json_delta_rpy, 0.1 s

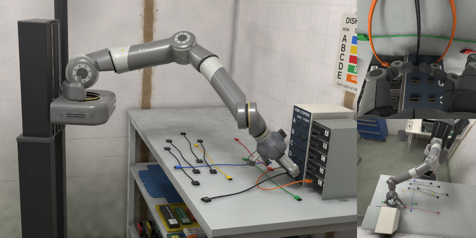R 829 -186 50, 64 20 -74, -30 95 0, 10, tips 0 -19 158, 30 122 159, 0 15 160, -30 123 159. Base. Camera 432 -1663 613, 0 97 -26, 100 2 5

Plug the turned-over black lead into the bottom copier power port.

{"arm": {"position": {"x": 0.0, "y": -0.1, "z": -2.1}, "grip": 0.02, "thumb": {"thumb_x": 0.0, "thumb_y": 5.4, "thumb_z": -2.1}, "index": {"index_x": 0.0, "index_y": -3.4, "index_z": 3.1}, "middle": {"middle_x": 0.0, "middle_y": -7.3, "middle_z": -3.8}, "ring": {"ring_x": 0.0, "ring_y": -3.0, "ring_z": 2.8}}}
